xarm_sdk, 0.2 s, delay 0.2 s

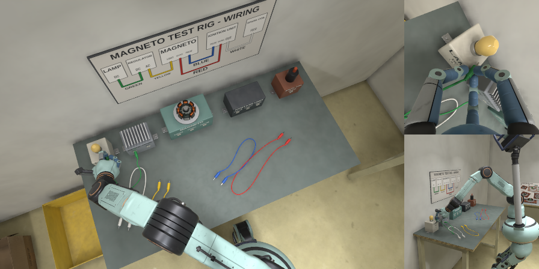R 562 360 924, 70 0 -71, 35 -87 35, 11, tips 0 -15 146, 10 6 145, -9 11 146. Base. Camera 179 115 2003, 29 -13 -95, -38 -93 1
arm.set_servo_cartesian([562.0, 359.8, 924.0, 153.8, -37.6, 38.8])
arm.set_gripper_position(68)
arm.move_thumb(0.0, -15.0, 145.6)
arm.move_index(10.2, 6.4, 145.1)
arm.move_middle(-9.3, 10.6, 145.8)
base.move(0.0, 0.0, 0.0)

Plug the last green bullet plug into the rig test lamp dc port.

arm.set_servo_cartesian([559.9, 360.3, 918.9, 153.9, -37.5, 38.8])
arm.set_gripper_position(88)
arm.move_thumb(0.0, -15.7, 145.9)
arm.move_index(10.1, 6.3, 144.9)
arm.move_middle(-15.3, 10.2, 146.7)
base.move(0.2, 0.0, 0.0)
